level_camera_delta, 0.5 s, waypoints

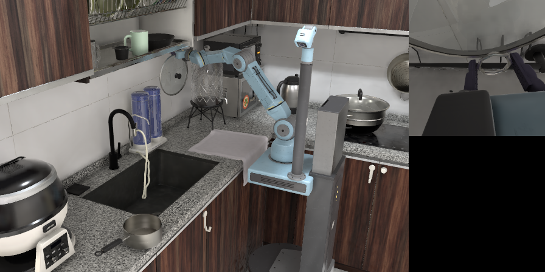R -160 524 2672, -77 -12 63, -63 0 -77, 53. Base. Camera 1032, 0 37 93, 100 0 0

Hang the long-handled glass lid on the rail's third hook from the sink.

R501499538500502500490 B500500500
